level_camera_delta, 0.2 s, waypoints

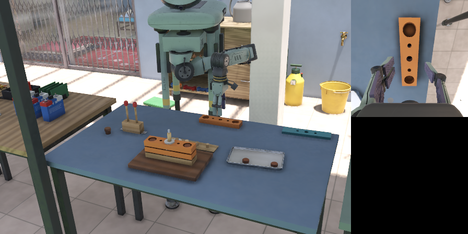R 177 748 1702, 0 100 0, 46 0 89, 70. Base. Camera 826, -2 42 91, 100 6 0

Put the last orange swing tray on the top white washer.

R500517500 B500500500
